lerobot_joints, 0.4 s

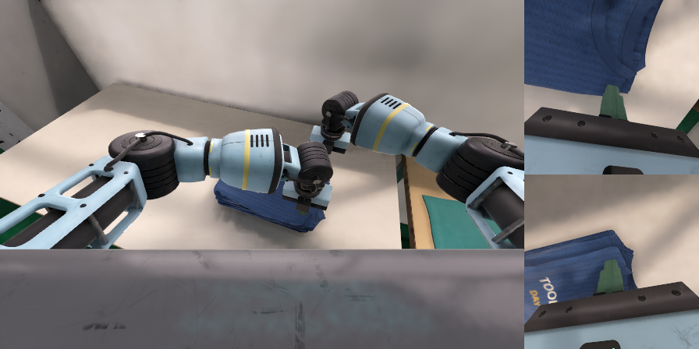R joints 80 26 -82 66 -105 83 59, 559 -206 911, 0 0 -100, -35 -94 0, 0. L joints 82 -4 -96 82 -106 79 -112, 367 -117 910, 2 -6 -100, -34 -94 5, 0. Torso joints 515. Base. Head 0 52. Camera 91 0 1433, 62 0 -79, 0 -100 0
{"right_j1.pos": 80.1, "right_j2.pos": 26.5, "right_j3.pos": -82.2, "right_j4.pos": 65.5, "right_j5.pos": -104.6, "right_j6.pos": 83.1, "right_j7.pos": 59.2, "right_grip.pos": 0, "left_j1.pos": 82.4, "left_j2.pos": -4.0, "left_j3.pos": -96.4, "left_j4.pos": 81.9, "left_j5.pos": -105.7, "left_j6.pos": 79.2, "left_j7.pos": -111.8, "left_grip.pos": 0, "t1.pos": 514.7, "forward.pos": 0.0, "left.pos": 0.0, "turn_left.pos": 0.0, "pan.pos": 0.0, "tilt.pos": 52.0}

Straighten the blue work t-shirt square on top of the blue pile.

{"right_j1.pos": 77.9, "right_j2.pos": 25.2, "right_j3.pos": -82.9, "right_j4.pos": 62.7, "right_j5.pos": -105.6, "right_j6.pos": 80.3, "right_j7.pos": 58.1, "right_grip.pos": 0, "left_j1.pos": 80.1, "left_j2.pos": -4.6, "left_j3.pos": -98.3, "left_j4.pos": 79.4, "left_j5.pos": -107.4, "left_j6.pos": 76.7, "left_j7.pos": -112.9, "left_grip.pos": 0, "t1.pos": 514.8, "forward.pos": 0.0, "left.pos": 0.2, "turn_left.pos": 0.0, "pan.pos": -0.1, "tilt.pos": 52.0}
